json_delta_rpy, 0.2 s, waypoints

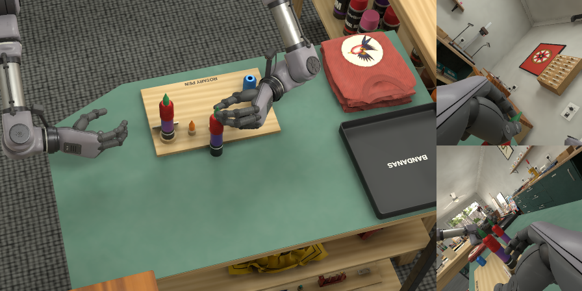R 269 -53 914, -59 78 -23, 80 60 0, 48, tips 15 15 124, 23 79 125, 5 78 125, -11 40 66, -27 38 59. L 340 191 963, -1 -100 -3, -97 2 -25, 6, tips 20 -37 124, 22 -60 127, 5 -56 125, -12 -43 56, -28 -40 51. Base. Camera 1286 -96 2321, -53 16 -83, 25 97 3

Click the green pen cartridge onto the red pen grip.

{"right": {"position": {"x": -0.5, "y": -0.3, "z": -0.1}, "grip": 0.50, "thumb": {"thumb_x": -0.3, "thumb_y": -0.8, "thumb_z": 0.1}, "index": {"index_x": 0.2, "index_y": -0.1, "index_z": 0.0}, "middle": {"middle_x": 0.0, "middle_y": 0.1, "middle_z": -0.5}, "ring": {"ring_x": -0.2, "ring_y": 0.1, "ring_z": -0.5}, "little": {"little_x": -0.3, "little_y": -0.1, "little_z": 0.1}}, "left": {"position": {"x": -1.2, "y": -0.5, "z": -2.5}, "rotation": {"roll": 0.3, "pitch": 0.5, "yaw": 0.0}, "grip": 0.00, "thumb": {"thumb_x": -0.6, "thumb_y": -25.3, "thumb_z": -11.1}, "index": {"index_x": -1.2, "index_y": 19.0, "index_z": -7.4}, "middle": {"middle_x": 0.0, "middle_y": 12.0, "middle_z": -6.2}, "ring": {"ring_x": 0.1, "ring_y": 0.0, "ring_z": -0.1}, "little": {"little_x": 0.3, "little_y": 0.1, "little_z": 0.6}}, "base": {"forward": 0.1, "left": 0.1, "turn_left": 0.0}}
